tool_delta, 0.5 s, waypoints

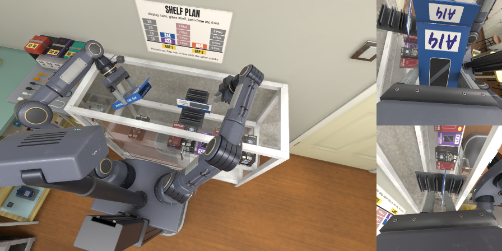R 133 701 499, -44 88 21, -14 16 -98, 23. L -271 662 485, 51 75 -42, -30 -31 -90, 91. Base. Camera 1949, -1 90 45, 100 1 0

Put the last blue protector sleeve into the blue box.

R527509500488496516500 L501500500501500499492 B500500500
